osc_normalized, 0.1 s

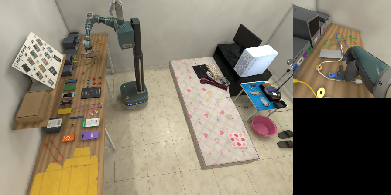R 493 -244 93, 31 -15 -94, -33 -94 4, 7, tips 18 31 107, 18 63 108, 6 44 74, -10 40 66, -21 39 59. Base. Camera 208 1539 1305, -15 -58 -80, -96 27 -1

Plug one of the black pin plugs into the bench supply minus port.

[0.003, 0.009, 0.001, -0.005, 0.001, 0.000, 0.85, 0.000, 0.000, 0.000, 0.000, 0.000, 0.000, 0.000, 0.000, 0.000, 0.000, 0.000, 0.000, 0.000, 0.000, 0.000, 0.023, 0.153, 0.002]
